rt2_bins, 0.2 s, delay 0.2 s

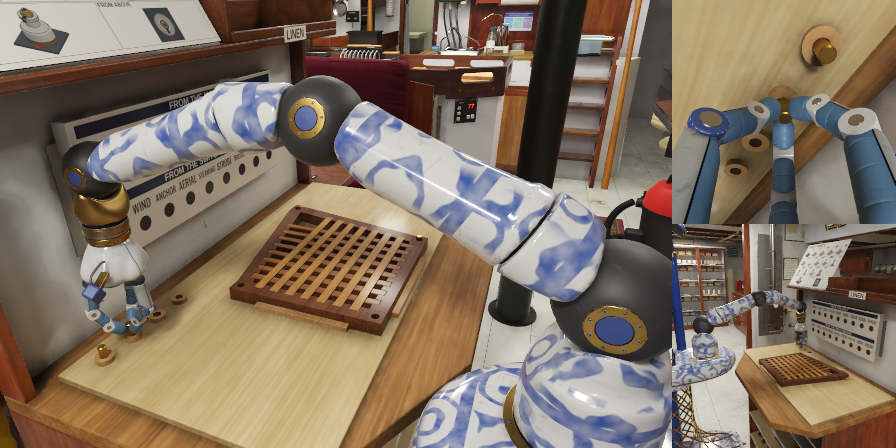R 691 24 42, 4 0 -100, 100 1 4, 7, tips 0 -11 146, 11 6 146, -10 5 146. Base. Camera 150 437 487, 37 -83 -43, -92 -40 -2

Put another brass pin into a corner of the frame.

0 107 114 140 128 128 128 255 128 129 128 127 127 127 128 128 128 128 128 128
